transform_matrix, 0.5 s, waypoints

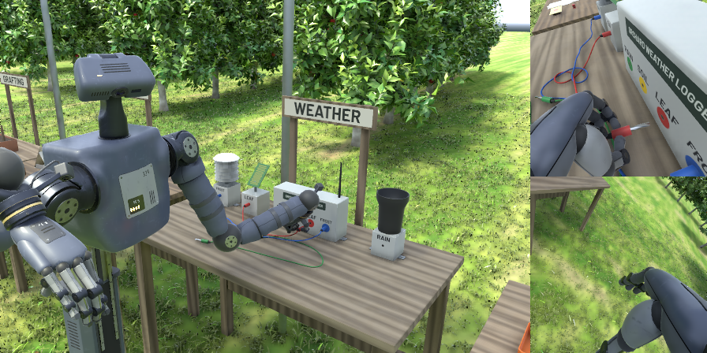R 375 -436 399, 0 0 -100, 100 0 0, 96, tips 15 -12 123, 21 106 124, 4 106 125, -13 107 122, -28 104 102. L 302 648 39, 15 39 -91, 98 -17 8, 2, tips 17 -34 106, 18 -57 108, 7 -45 64, -10 -43 57, -21 -41 52. Base. Camera 914 -845 807, -43 84 -32, 89 46 0
right matrix: 0.000 1.000 0.000 0.375 1.000 0.000 0.000 -0.436 0.000 0.000 -1.000 0.399; gripper: 0.096; thumb: 0.015 -0.012 0.123; index: 0.021 0.106 0.124; middle: 0.004 0.106 0.125; ring: -0.013 0.107 0.122; little: -0.028 0.104 0.102
left matrix: 0.121 0.982 0.146 0.302 0.905 -0.170 0.391 0.648 0.409 0.084 -0.909 0.039; gripper: 0.002; thumb: 0.017 -0.034 0.106; index: 0.018 -0.057 0.108; middle: 0.007 -0.045 0.064; ring: -0.010 -0.043 0.057; little: -0.021 -0.041 0.052
base: 0.000 0.000 0.000

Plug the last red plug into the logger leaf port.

right matrix: -0.001 1.000 0.000 0.375 1.000 0.001 0.000 -0.437 0.000 0.000 -1.000 0.399
left matrix: 0.090 0.987 0.133 0.304 0.908 -0.136 0.397 0.657 0.410 0.085 -0.908 0.040; gripper: 0.000; thumb: 0.017 -0.038 0.104; index: 0.019 -0.052 0.105; ring: -0.010 -0.043 0.056
